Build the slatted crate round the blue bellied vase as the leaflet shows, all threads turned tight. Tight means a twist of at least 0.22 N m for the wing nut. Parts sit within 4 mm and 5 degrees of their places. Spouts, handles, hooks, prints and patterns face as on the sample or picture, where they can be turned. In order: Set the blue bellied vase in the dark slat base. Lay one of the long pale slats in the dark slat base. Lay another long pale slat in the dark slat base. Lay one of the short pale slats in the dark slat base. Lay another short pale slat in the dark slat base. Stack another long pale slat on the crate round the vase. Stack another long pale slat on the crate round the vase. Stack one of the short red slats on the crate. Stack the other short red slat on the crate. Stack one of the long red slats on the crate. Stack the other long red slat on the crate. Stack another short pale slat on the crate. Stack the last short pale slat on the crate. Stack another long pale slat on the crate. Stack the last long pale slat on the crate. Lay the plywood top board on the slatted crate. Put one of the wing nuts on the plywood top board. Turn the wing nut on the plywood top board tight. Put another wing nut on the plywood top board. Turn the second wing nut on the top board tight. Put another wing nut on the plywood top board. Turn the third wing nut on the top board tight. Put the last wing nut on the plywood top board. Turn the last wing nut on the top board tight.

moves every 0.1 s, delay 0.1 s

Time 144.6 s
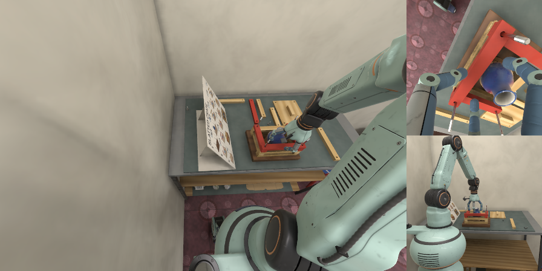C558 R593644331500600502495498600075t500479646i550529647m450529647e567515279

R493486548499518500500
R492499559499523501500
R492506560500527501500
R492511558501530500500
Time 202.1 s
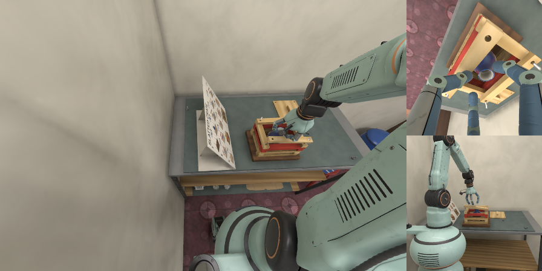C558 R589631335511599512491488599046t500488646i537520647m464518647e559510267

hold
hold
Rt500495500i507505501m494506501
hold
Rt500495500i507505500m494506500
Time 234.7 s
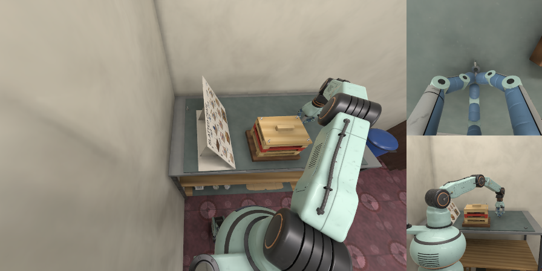C558 R647674385500600500404500528007t500494644i507507642m483510646e602581317

R485460493499481498500
R477453489499473498500
R471450487500467498500
R467450485500463497500
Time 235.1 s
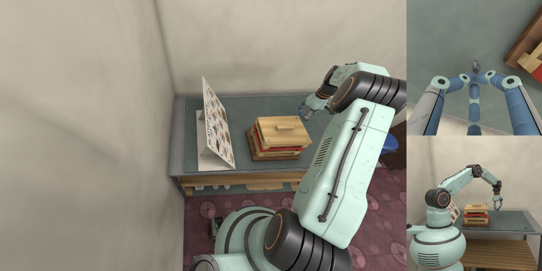C558 R640656381503600501400503495007t500494644i507507642m483510646e596562314

R464452483500461497500
R463455482501462497500
R461460482501466498500
R462468483500472499500
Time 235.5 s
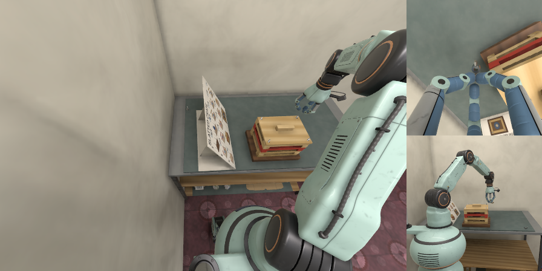C558 R624635374507600506419509441007t500494644i507507642m483510646e584537303

R470487487500480499500
R481503491500488500500
R491507496500494501500
hold
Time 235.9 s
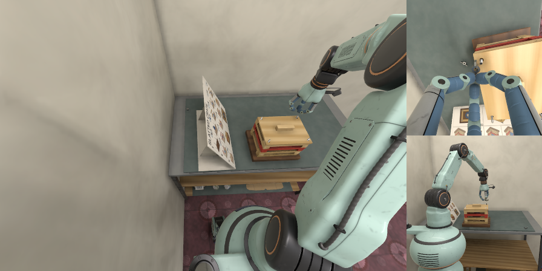C558 R613631369506599508438510422007t500494644i507507642m483510646e575527295

hold
hold
R500504497499501499500
R501507494499501498500
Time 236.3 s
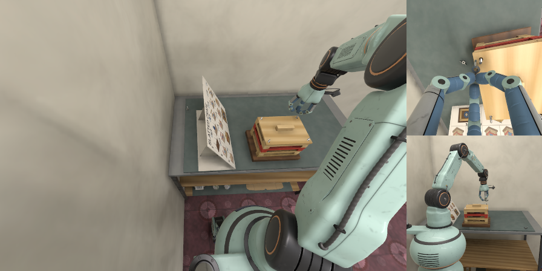C558 R612631369506600508438510422007t500494644i507507642m483510646e575527295

R501507495
R500506498
R501505500
R501505500
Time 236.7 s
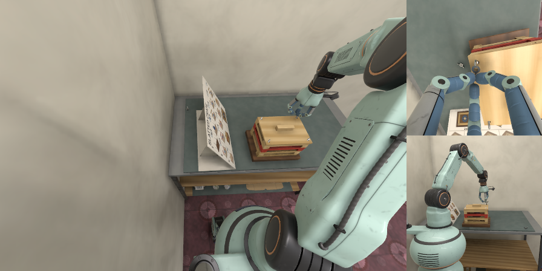C558 R613634367507599507438510422007t500494644i507507642m483510646e575527295

R501505500
R501504500
hold
hold
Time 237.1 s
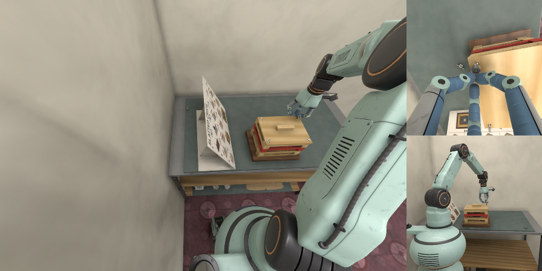C558 R613636367507599507438510422007t500494644i507507642m483510646e576527296

R501497501501502502500
R500494502501504504500
R500492504501505506500
R499492505501505507500
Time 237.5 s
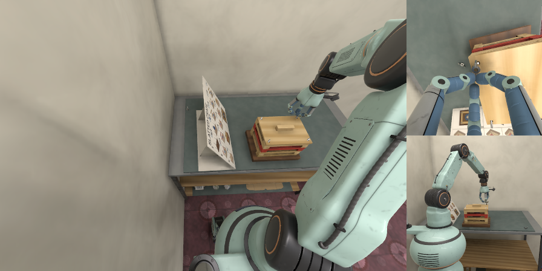C558 R613634368504600508434508425007t500494644i507507642m483510646e576527296

R499495504501503505500
hold
hold
hold
R500502497499498498500
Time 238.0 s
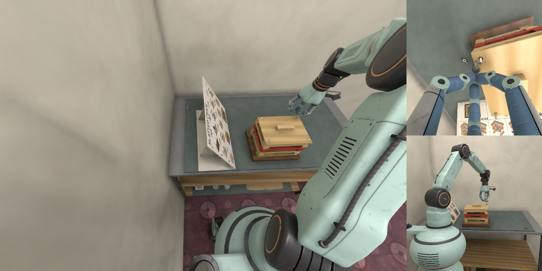C558 R612632369498600509431505428007t500494644i507507642m483510646e578528296

R499505495499496496500
R499506496
R500505498
R501504499
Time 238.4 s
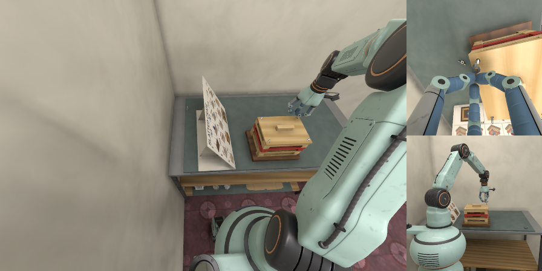C558 R612634368502600508434507425007t500494644i507507642m483510646e577527296

R500504500
R500504500
R500504500
R501503500
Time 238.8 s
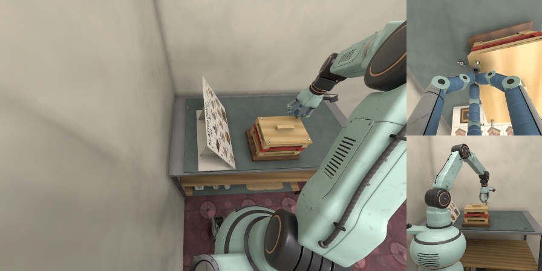C558 R612636367502600508434507425007t500494644i507507642m483510646e577528296

hold
hold
hold
R500502500
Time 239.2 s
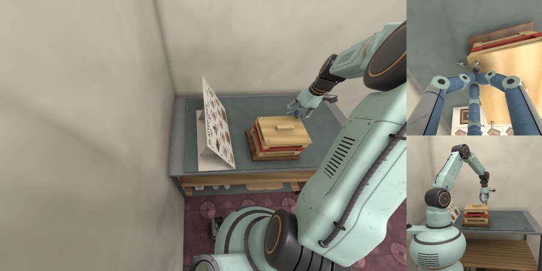C558 R613637367502600508434507425007t500494644i507507642m483510646e577528296

R500504500
R500505500
R499504500
R499503500
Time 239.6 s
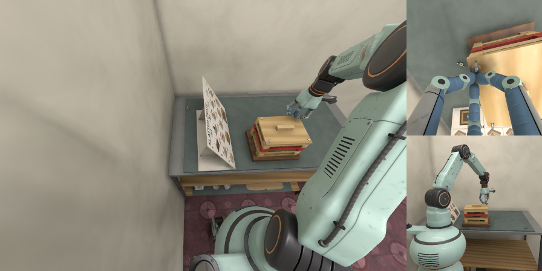C558 R613638367502600508434507425007t500494644i507507642m483510646e577529297

hold
hold
R500501500499500500500t500503498i497496498
R500501500498500500500t500501499i499498499
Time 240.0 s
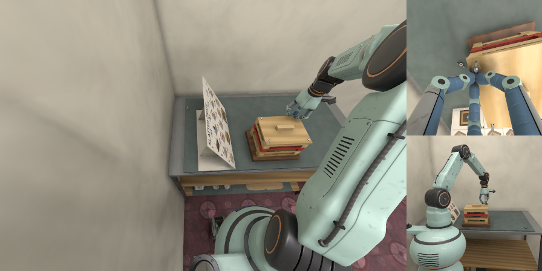C558 R613638367502600508434507425007t500494644i507507642m483510646e577529297

R501500501497501500500t500499500i501501500m499501500
R502499501496501501500t500497500i503502500m497502500
R502499500496501502500t500495500i505502500m495503500
R503499499496501501500t500477501i520509503m486508500
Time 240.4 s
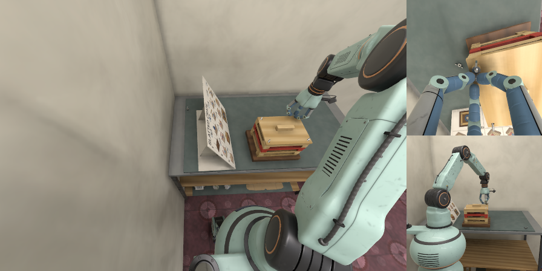C558 R613638367501600503433503426011t500492644i509509642m482511646e578530298

R507499493t500477502i520509504m489506500
R511499487499500500500t500481502i515506504m493504500
R507499479
R499500476
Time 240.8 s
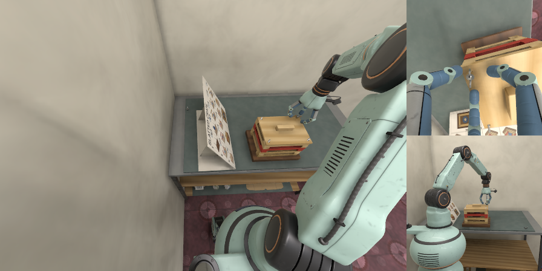C558 R616638363500600500433500426048t500469646i527516646m471517646e580531298

R489500480
R482501486t500501500i501500500
R479500496
R480500507
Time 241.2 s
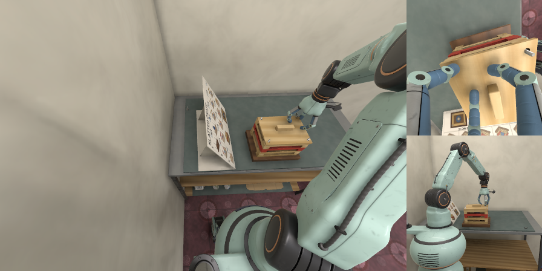C558 R611638356500600500433501426051t500465647i528516646m471517646e577526293

R487501516t500503499
R495501522t500504499
R507500520
R516500514t500498501
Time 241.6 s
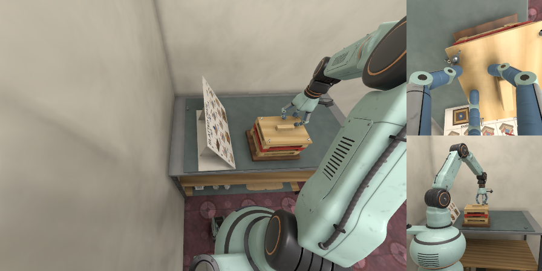C558 R607638362501600500432500426047t500471645i529516646m471517646e575527296

R520501502t500496501
R518501491t500495501
R511500483t500494501
R504500478t500496501
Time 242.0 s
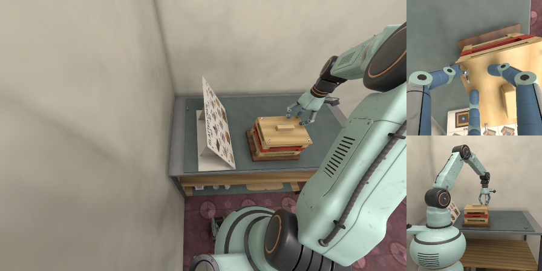C558 R614638361500600500433500426050t500467646i529516646m471517646e578529297

R493500481
R484500487t500502500
R481500498t500504500
R482500509t500506499
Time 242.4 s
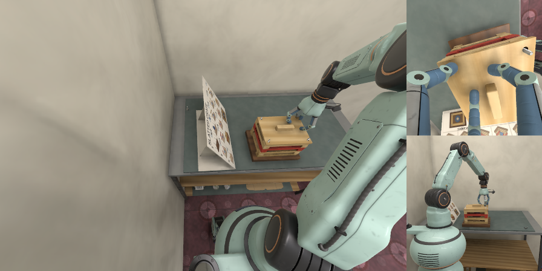C558 R610638355500600500433501426053t500462648i529516646m471517646e576525292

R489500518t500506499
R497500522t500505499
R507500520t500501500
R514501514
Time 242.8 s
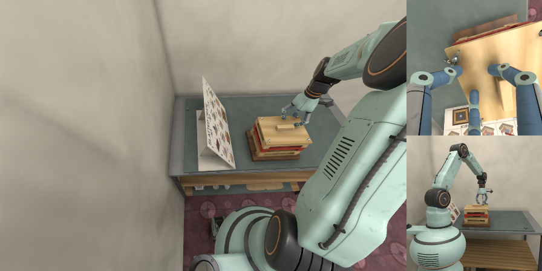C558 R607638362500600500432500426047t500471646i529516646m471517646e575527296

R512501507t500496501
Rt500494501
Rt500493501
Rt500493501
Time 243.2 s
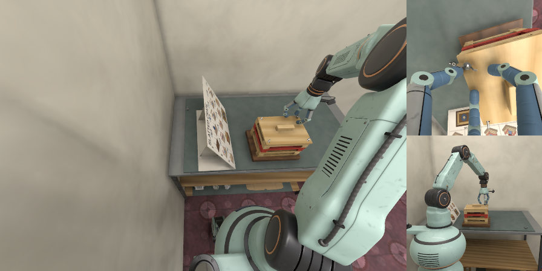C558 R611638364500600500433500426048t500471646i529516646m471517646e577530298

hold
R502500500t500496501
R508500495t500497501
R514500490
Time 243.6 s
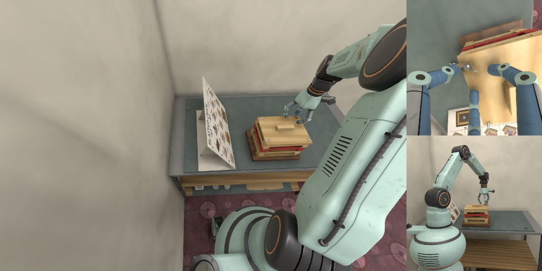C558 R611638364500600500433500426051t500466647i529516646m471517646e577530298

R511500483t500499501
R503500478
R492500481t500502500
R484500487t500504499
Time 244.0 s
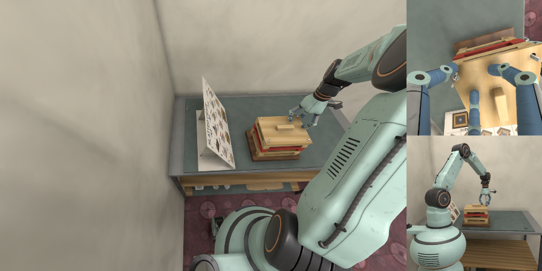C558 R614638357500600500433500426054t500462648i529516646m471517646e578527294

R481500498t500506498
R482500509t500507498
R488500518
R497500522t500504499
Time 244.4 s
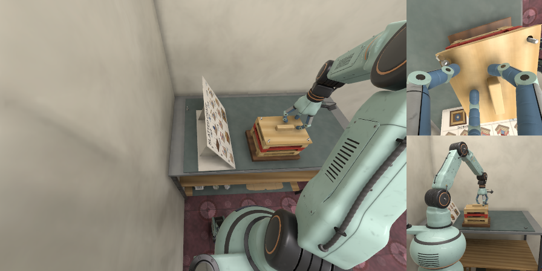C558 R607638357500600500432500426050t500467646i529516646m471517646e575525293

R508501521t500501500
R516501514
R519501503t500496501
R518501492t500494502
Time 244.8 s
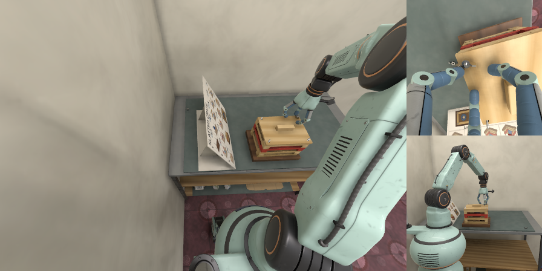C558 R611638364500600500433500426046t500473645i529516646m471517646e577529298

R512500483t500493502
R504500477t500494502
R493500480
R485500486
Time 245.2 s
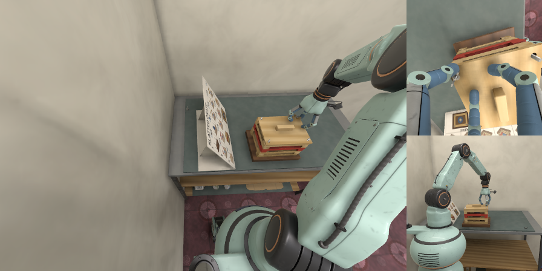C558 R614638357500600500433500426053t500463648i529516646m471517646e578527295

R481500498t500503499
R481500508t500505499
R488500517t500506498
R497500523t500505499
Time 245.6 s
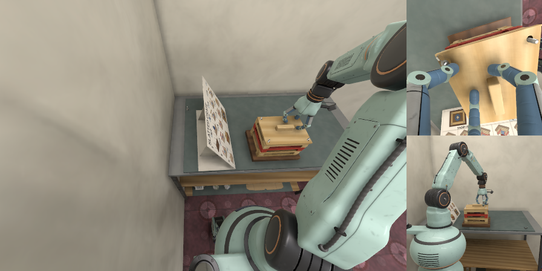C558 R607638357500600500432500426051t500466647i529516646m471517646e575525293

R507500521
R516501514
R519501503t500496501
R519501495t500494501
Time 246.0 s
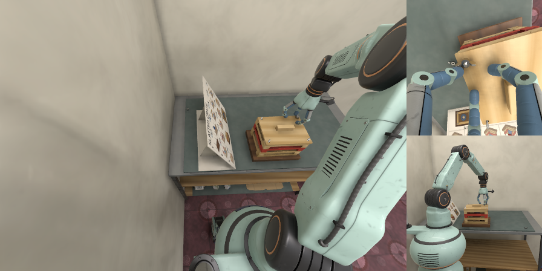C558 R611638364500600500433500426046t500472645i529516646m471517646e577529298

R511500501500497500500t500493501
R503500510500494500500t500495501
R500500509t500498501
Rt500501500
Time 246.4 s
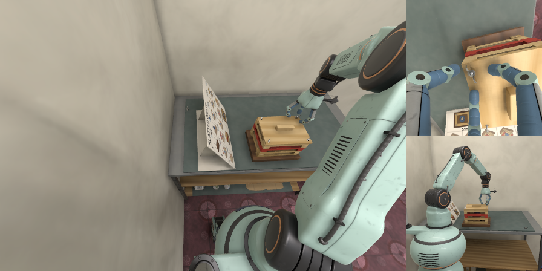C558 R614638366500600500437500423051t500465647i529516646m471517646e579531299

hold
hold
Rt500510500i491495500m509495500
Rt500516500i491495501
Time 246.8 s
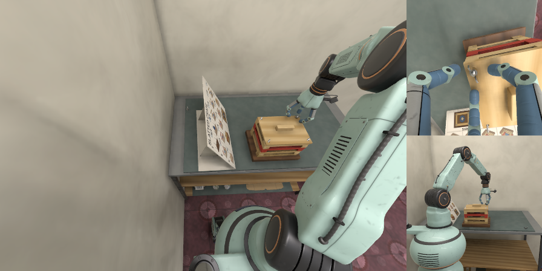C558 R614638366500600500437500423050t500467646i529516646m471517646e579531299

Ri490495501m508495500
Ri490494500
hold
hold
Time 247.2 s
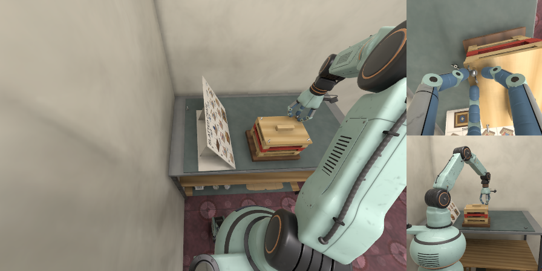C558 R614638366500600500437500423024t500482646i517510647m480512646e579531299

hold
hold
hold
R500500502500521500500
R501500503500543500500
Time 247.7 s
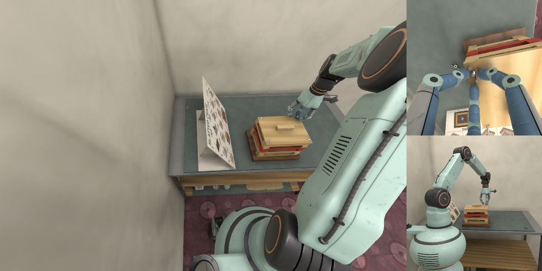C558 R614638366500600500437500423021t500482646i514508647m480511646e579531299

R501500504500551500500
R502500503500552500500
R503500502500551501500
R503500502500551501500t500501500i497501499
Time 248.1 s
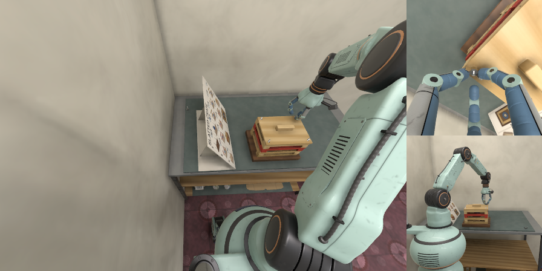C558 R615638367500600500402500482022t500482647i515507647m480511646e579532300

R504500501500551500500i496501498
R504500500500552500500t500502500i495501498
R503500499500551500500i494501497
R503500499500552500500
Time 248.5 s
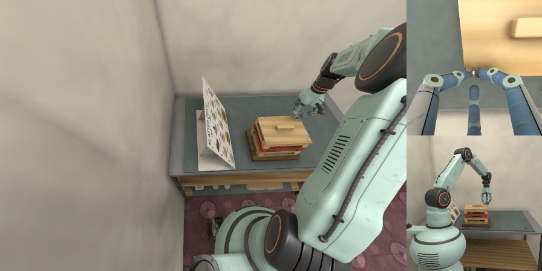C558 R616638368500600500417500556021t500483647i514508647m480511646e580533301

R503500499500551500500
R503500498500552500500
R503500497500551500500
R502500497501550500500
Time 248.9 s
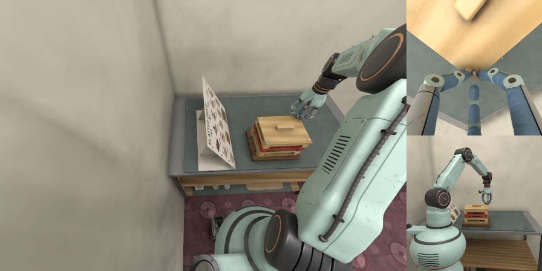C558 R618638367500600500481500598021t500484647i514509646m480511646e581533301

R501500497501545500500t500498500i499498500
R501500497500537500500t500497500i498496501
R501500498500529500500t500496500i497495500
R500500498500521500500t500495500i493495499
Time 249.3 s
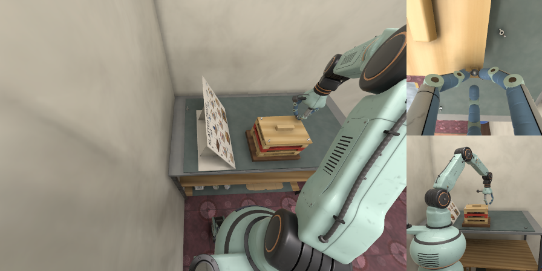C558 R619638366500600500546500589022t500483646i517508647m480511646e581533300

R499500499500511500500t500496501i489497497
Rt500498501i486499495
hold
hold
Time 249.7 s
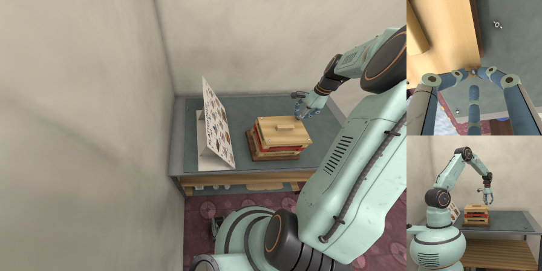C558 R619638366500600500563499578023t500481646i515506648m480511646e581532299

R500501497500519500500
R500500496500538501500
R499500496500546501500
R499500496500546500500t500502500i499501497
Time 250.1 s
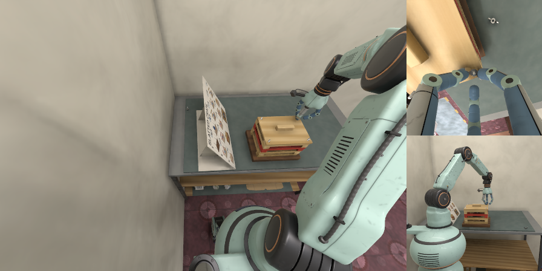C558 R619638365500600500581500559022t500481646i514507648m480511646e581532299

R498500496500540500500t500504500i499502497
R498500497500533500500t500505500i499504497
R499500499500525500500t500504501i493503496
R500500500500518500500t500501501i486503495
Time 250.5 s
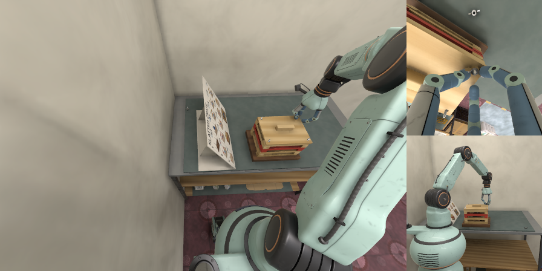C558 R618638364500600500600500502023t500485646i520508647m480511646e581531298

R501500501500510500500t500497501i480502494
hold
hold
hold
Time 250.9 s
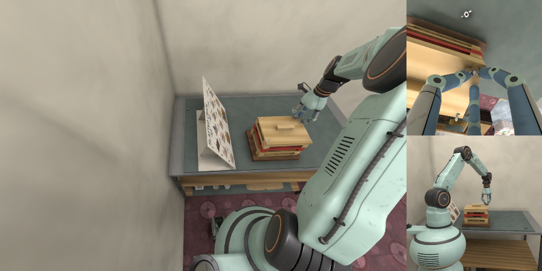C558 R617638364500600500599500486021t500485647i516508646m480511646e581531298

R498499498500524500500
R495499497500546500500t500496499
R495499498500547500500t500494499
R495499499500540500500t500493499
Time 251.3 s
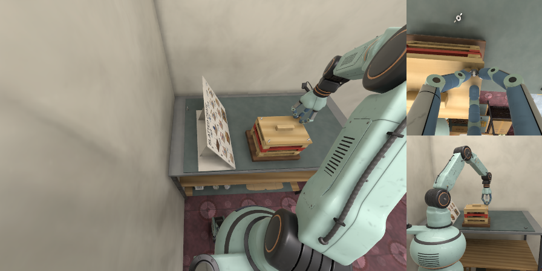C558 R616638363500600500588500453021t500485646i516508647m480511646e580531298

R495499500500531500500t500493501
R496500500500521500500t500493503
R498500500500512500500t500495505
hold
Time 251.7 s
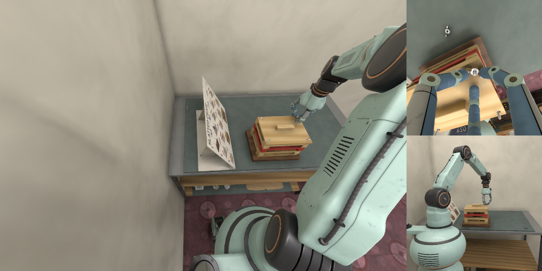C558 R615638364500600500558500418024t500482645i517508647m480511646e579530298

hold
hold
R497501500499523500500
R495501501499544500500
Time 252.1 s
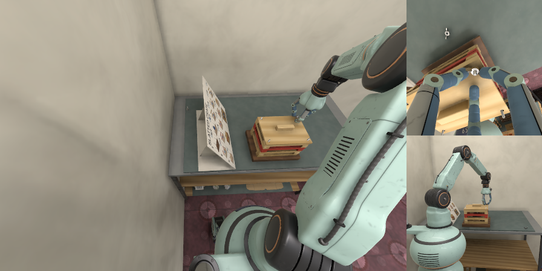C558 R615638364500600501551500414025t500480648i518509647m480511646e579530298

R495501502500545500500
R497501502500538500500
R497500501500530501500
R498501501500522501500
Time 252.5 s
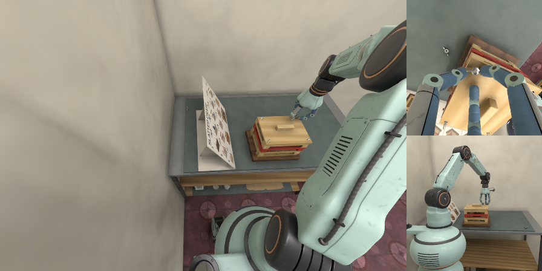C558 R614638365500600500492500400028t500479649i521507648m480511646e579530298

R499501500500513500500t500506496
Rt500509494
Rt500511492
Rt500511492
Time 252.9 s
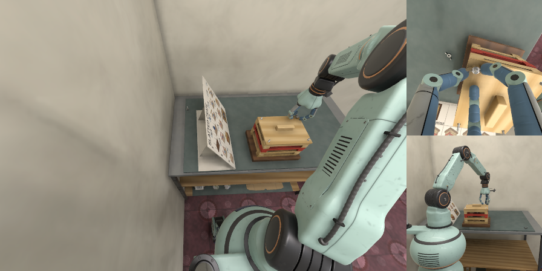C558 R613638365500600500478500402027t500482646i523507648m480511646e578531298

R500500498500499500500t500511493
R501500497500488500500t500508497
R503500496500476500500
R504500496500470501500
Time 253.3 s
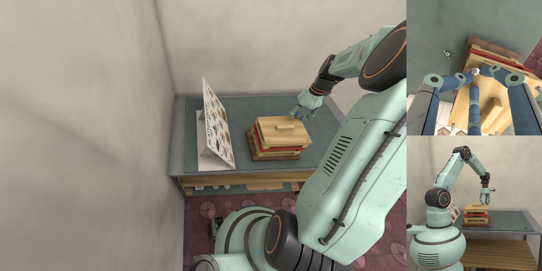C558 R614638365501600500491500400019t500491641i519508647m480511646e578531298

R503498497499469500500t500484509
R502491498499473500500t500479510
R501486498500475500500t500475509
R502490500500465500500t500475506
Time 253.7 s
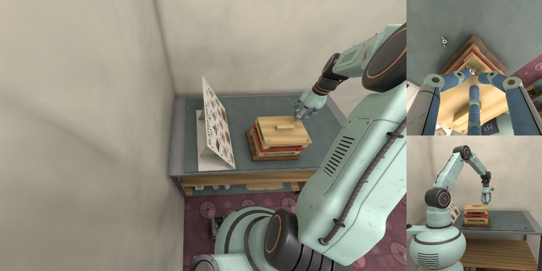C558 R615636364500600500534500406022t500478649i505511643m480511646e579530298

R503497500500453500500t500501499
R504500500500447500500t500513496
R504500500500445500500t500517495
R504500501500446500500t500511497
